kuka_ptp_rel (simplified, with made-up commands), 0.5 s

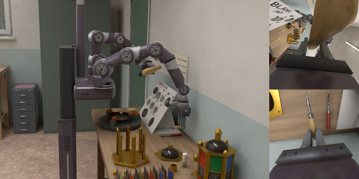R joints 19 61 2 87 0 30 -21, 505 -344 909, 0 0 -100, -3 100 0, 17. L joints 13 -3 84 59 -97 -94 -52, 432 44 1187, 9 -100 -2, -1 -2 100, 43. Torso joints 809. Base. Camera -129 -1815 1470, 22 95 -22, 97 -22 3

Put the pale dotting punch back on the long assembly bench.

R: PTP_REL {A1 -0.10, A2 0.70, A3 -0.25, A4 -0.91, A5 -0.08, A6 0.63, A7 0.16}
R: GRIP(0.2)
L: PTP_REL {A1 -0.16, A2 1.00, A3 -0.39, A4 -0.75, A5 0.12, A6 0.11, A7 0.32}
L: GRIP(32.8)
SET_base({forward 11.9, left -1.0, turn_left 0.00})
